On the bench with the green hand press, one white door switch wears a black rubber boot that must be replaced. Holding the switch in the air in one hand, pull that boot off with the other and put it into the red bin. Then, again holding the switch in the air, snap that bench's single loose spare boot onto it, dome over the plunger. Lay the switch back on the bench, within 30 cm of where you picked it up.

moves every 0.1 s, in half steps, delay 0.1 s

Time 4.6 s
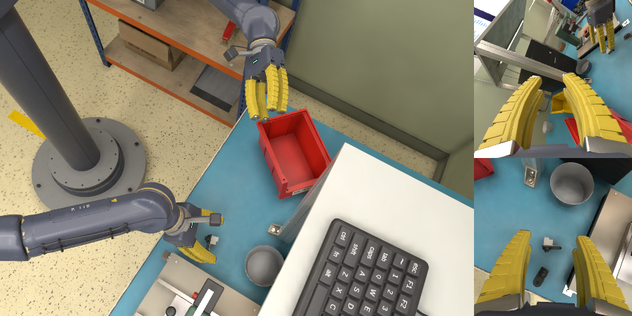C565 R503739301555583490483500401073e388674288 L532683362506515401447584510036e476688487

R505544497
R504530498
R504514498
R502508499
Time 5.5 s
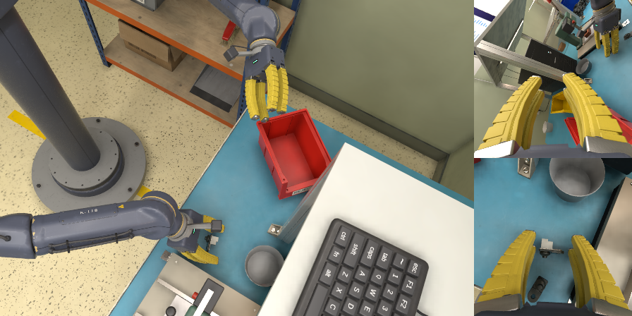C565 R504748300556582491483500401062e388678291 L532683362506515401447584510036e476688487

hold
hold
hold
hold
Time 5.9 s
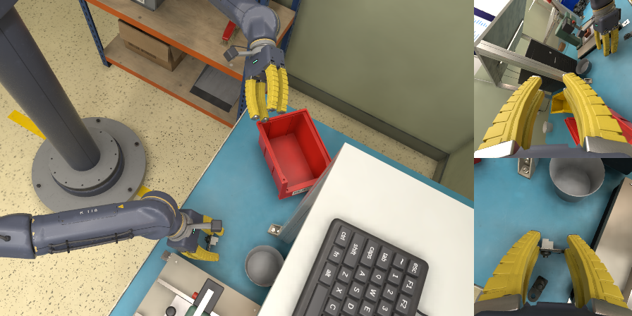C565 R504748300556582491483500401046e388678291 L532683362506515401447584510036e476688487

hold
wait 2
R509486504 L500504500
R517468507 L500508500
R524448517509502500500 L500512500
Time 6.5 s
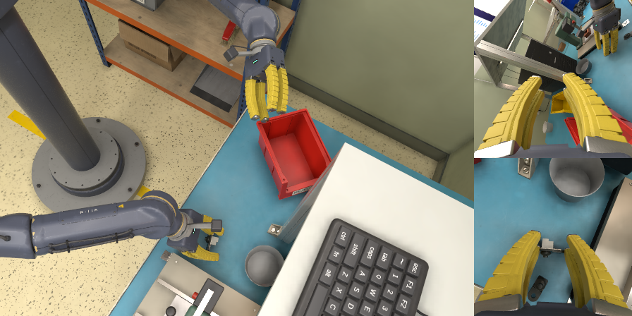C565 R504747300556582491483500401045e389678291 L532683362506516401447584510036e476688487

R528440524519504502500 L500514500502500499500
R528446528527506504500 L500514500
R522456529534506505500 L502514499502500499500
R518464531536508504500 L500514500
